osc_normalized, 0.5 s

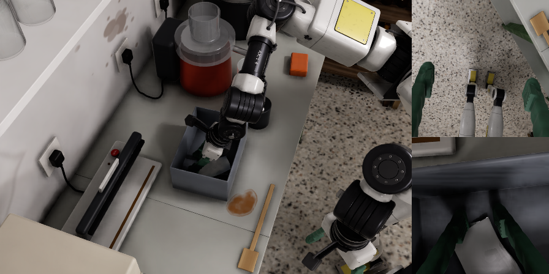R 670 -393 24, 33 -28 -90, -63 -78 1, 35. L 580 113 256, 0 0 -100, 0 -100 0, 124. Camera 943 327 1159, -24 -56 -80, -91 42 -2

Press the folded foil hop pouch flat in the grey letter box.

[0.005, -0.002, 0.073, 0.006, -0.001, -0.001, 0.42, 0.000, 0.000, 0.000, 0.000, 0.000, 0.000, -1.00]
